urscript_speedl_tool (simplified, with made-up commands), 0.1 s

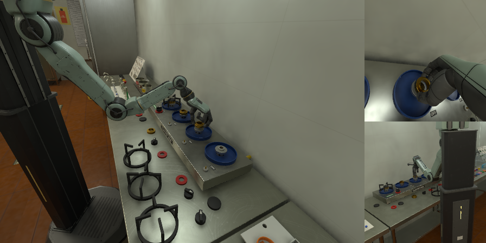R 121 458 819, 0 100 0, 98 0 -18, 44, tips 20 23 148, 31 87 150, 8 87 150, -13 51 67. Base. Camera 603, 2 48 88, 100 -4 0

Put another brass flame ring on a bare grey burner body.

speedl(in_tool([0.001, 0.000, 0.048, 0.00, 0.00, 0.00]), a=5)
rq_move(189)
set_thumb([0.000, 0.000, 0.000])
set_index([0.000, 0.000, 0.000])
set_middle([0.000, 0.000, 0.000])
set_ring([0.000, 0.000, 0.000])
set_base([0.000, 0.000, 0.00])
